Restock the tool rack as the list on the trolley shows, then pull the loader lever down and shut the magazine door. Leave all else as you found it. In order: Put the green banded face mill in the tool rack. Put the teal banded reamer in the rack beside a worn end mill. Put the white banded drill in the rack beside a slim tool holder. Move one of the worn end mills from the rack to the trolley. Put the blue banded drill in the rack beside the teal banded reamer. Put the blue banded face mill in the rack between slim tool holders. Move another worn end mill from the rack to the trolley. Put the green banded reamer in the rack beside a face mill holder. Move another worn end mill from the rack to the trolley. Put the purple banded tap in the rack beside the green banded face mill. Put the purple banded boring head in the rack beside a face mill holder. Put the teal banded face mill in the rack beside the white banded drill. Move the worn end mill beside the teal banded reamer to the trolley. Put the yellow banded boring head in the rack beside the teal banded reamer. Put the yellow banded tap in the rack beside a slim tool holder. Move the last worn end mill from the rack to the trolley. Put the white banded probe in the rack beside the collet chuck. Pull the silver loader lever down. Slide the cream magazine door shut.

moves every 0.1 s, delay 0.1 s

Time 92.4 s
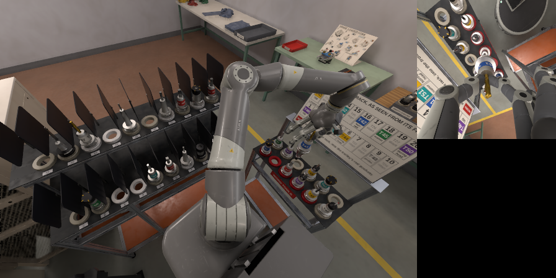C552 R622656375500600500400500504003t500486675i530595676m500512677r470599675e523578366 E460552

hold
hold
R499496499
hold
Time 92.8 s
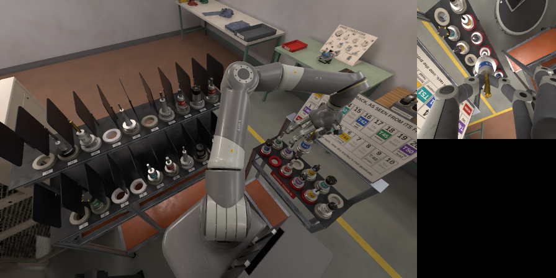C552 R622656375500600500400500504003t500486675i530595676m500512677r470599675e524578366 E460552

hold
hold
R499504500t500520490m500472483r500499500
hold
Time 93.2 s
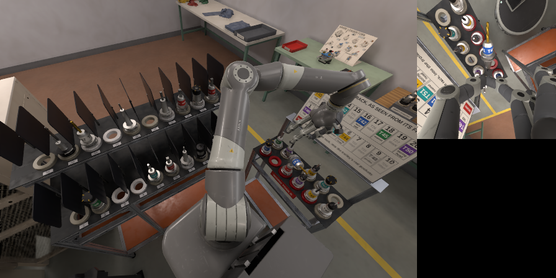C552 R622655375500600500400500504000t500490673i530595676m500505674r470599675e524578367 E460552

Rt500499503i500530481m500502504r500526482
Rm500501503
R499499499t500501502
Rt500504499m500494498r500507494
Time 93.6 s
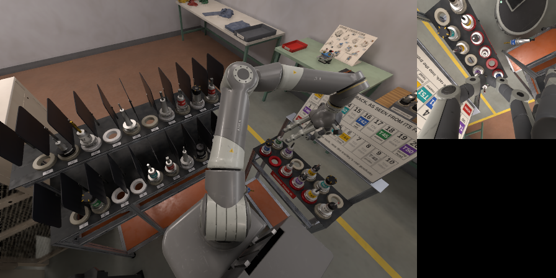C552 R622656375500600500400500504000t500487676i530620661m500508678r470621661e524578367 E460552

R500500500t500505498i500494505m500492497r500494505
Rt500504498m500494498
Rr500493506
Ri500496503r500496503
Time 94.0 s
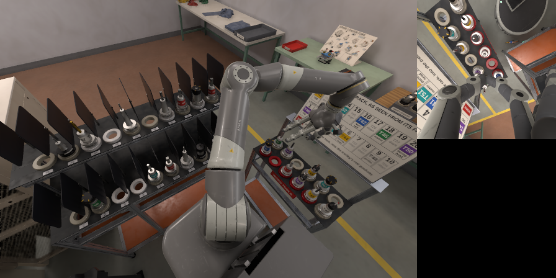C552 R622656375500600500400500504000t500488676i530618663m500508678r470618663e524578367 E460552

Ri500497502
Rt500503499m500495498r500499500
Ri500497502r500498501
Ri500497502r500497502
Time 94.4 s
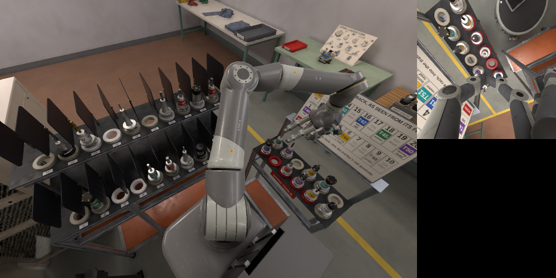C552 R622656375500600500400500504000t500488676i530614665m500508678r470615665e524578367 E460552

Rt500502498i500497502m500496498r500496503
Ri500497502
Ri500498501
hold
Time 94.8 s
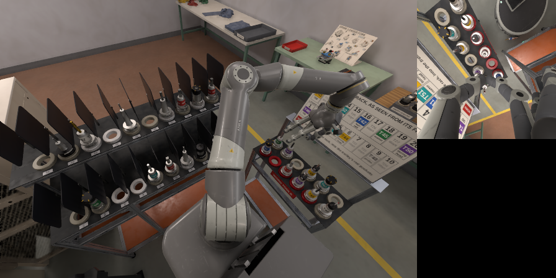C552 R622656375500600500400500504000t500487676i530611668m500507678r470611668e524578367 E460552

hold
hold
hold
hold
hold
Rm500497499
hold
Rt500502499
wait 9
B495500494
B486500482
B475501468
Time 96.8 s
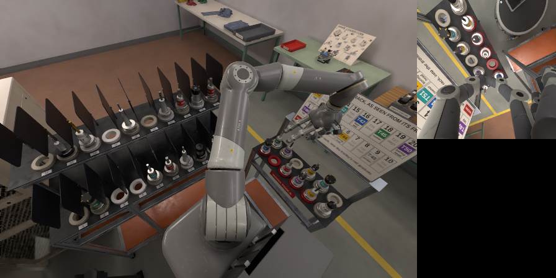C552 R622656375500600499400500504000t500487676i530610668m500507678r470611668e523578366 E460552

R504500496 B465501456
B457502447
B450503437
B445504430
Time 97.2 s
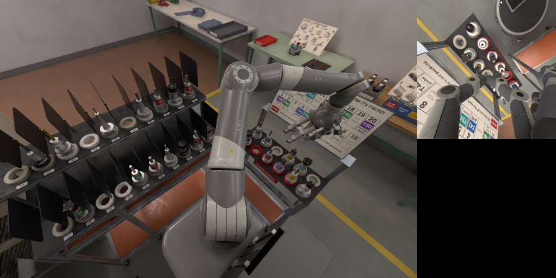C552 R622656375500600499400500504000t500487676i530610668m500507678r470611668e519579368 E460552

R501499498 B442504428
B441504428
B442504429
B446504432
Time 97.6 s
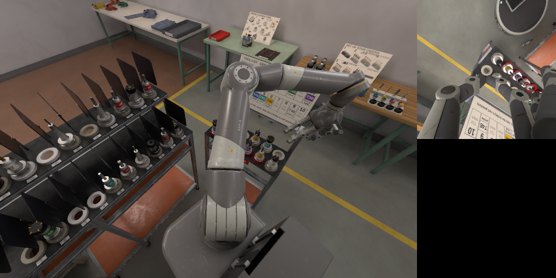C552 R622656375500600500400500504000t500487676i530610668m500507678r470611668e519578369 E460552

Rm500498499 B450503439
B457502449
B466502459
B476501469
